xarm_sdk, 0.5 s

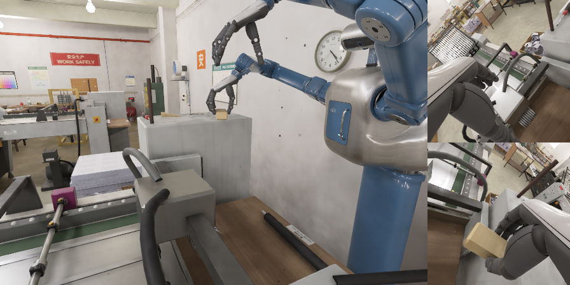R 692 -229 1557, 0 -1 -100, 100 -1 0, 54, tips 22 29 177, 29 104 178, 6 104 178, -18 104 173, -39 102 155. L 652 120 1787, 0 0 -100, -100 0 0, 136, tips 21 16 175, 30 -148 177, 6 -149 178, -18 -150 173, -40 -147 146. Camera 785 1017 1725, -4 -96 -27, -100 4 -1
right.set_servo_cartesian([691.6, -228.9, 1557.0, 179.8, 0.7, 89.4])
right.set_gripper_position(340)
right.move_thumb(21.8, 28.7, 176.5)
right.move_index(29.5, 104.5, 177.8)
right.move_middle(5.7, 104.5, 177.8)
right.move_ring(-17.8, 104.1, 172.7)
right.move_little(-39.0, 101.8, 155.4)
left.set_servo_cartesian([651.7, 120.2, 1787.4, 179.9, 0.1, -90.0])
left.set_gripper_position(850)
left.move_thumb(21.4, 15.6, 175.3)
left.move_index(29.9, -148.5, 177.0)
left.move_middle(5.7, -149.0, 177.9)
left.move_ring(-17.7, -149.9, 172.6)
left.move_little(-39.8, -147.1, 145.8)

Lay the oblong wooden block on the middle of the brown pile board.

right.set_servo_cartesian([656.5, -128.4, 1487.8, 180.0, 0.3, 106.4])
right.set_gripper_position(249)
right.move_thumb(21.4, 50.8, 172.3)
right.move_index(29.4, 92.8, 175.9)
right.move_middle(5.9, 97.9, 176.4)
right.move_ring(-17.5, 101.1, 172.8)
right.move_little(-39.0, 102.1, 155.3)
left.set_servo_cartesian([652.1, 120.9, 1786.9, 180.0, 0.1, -89.9])
